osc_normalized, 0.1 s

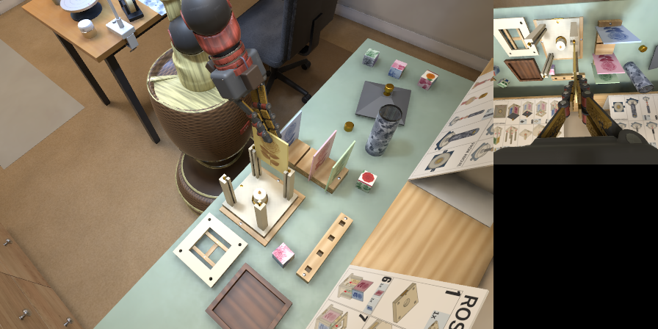R 478 -238 269, 44 -5 -90, 11 99 0, 3. Camera 723 -582 848, -35 38 -86, 82 57 -9

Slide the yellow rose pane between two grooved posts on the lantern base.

[0.002, 0.000, -0.077, 0.000, 0.000, 0.000, 0.99]
